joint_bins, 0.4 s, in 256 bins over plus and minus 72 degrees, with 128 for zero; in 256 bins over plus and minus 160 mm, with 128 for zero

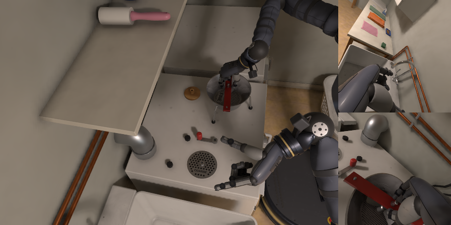R joints 88 52 -95 124 49 -79 83, 503 -178 1005, -1 1 -100, 99 -10 -2, 13, tips 15 28 124, 15 66 125, 7 46 63, -10 43 56, -22 42 51. L joints 77 61 -43 127 35 -104 155, 560 328 1311, 93 -23 -27, -15 -95 28, 72, tips 15 12 123, 15 -105 124, 6 -44 74, -10 -40 66, -21 -39 60. Torso joints 737. Base. Camera 591 599 1915, 15 -57 -81, -99 -7 -13

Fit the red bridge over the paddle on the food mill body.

128 128 128 128 128 128 129 49 128 118 130 127 138 130 128 128 128 128 128 128 128 128 128 120 128 121 125 125 146 109 116 128 115 128 128 142 128 128 128 128 128 128 128 128 128 128 128 128 128 128
